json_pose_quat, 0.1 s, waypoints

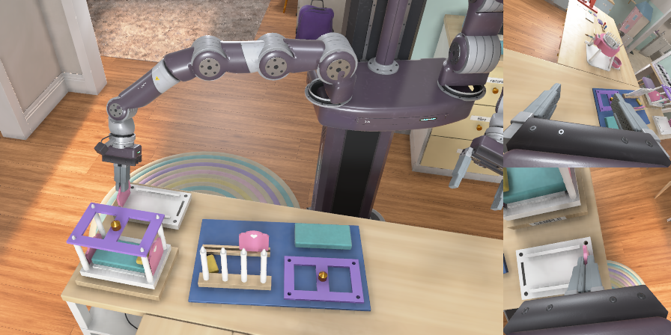R 174 -770 82, 41 -13 -90, -29 -96 0, 5. L 450 69 268, 67 -52 -53, -41 -85 32, 94. Base. Camera 1100 -484 1007, -72 6 -69, 8 100 0
{"right": {"position": [0.174, -0.770, 0.082], "rotation": [0.034, 0.965, -0.143, 0.216], "gripper": 0.005}, "left": {"position": [0.450, 0.069, 0.268], "rotation": [0.244, 0.867, -0.118, 0.418], "gripper": 0.094}, "base": [0.000, 0.000, 0.000]}

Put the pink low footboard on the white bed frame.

{"right": {"position": [0.174, -0.771, 0.074], "rotation": [0.034, 0.966, -0.147, 0.212], "gripper": 0.000}, "left": {"rotation": [0.249, 0.866, -0.122, 0.417]}}
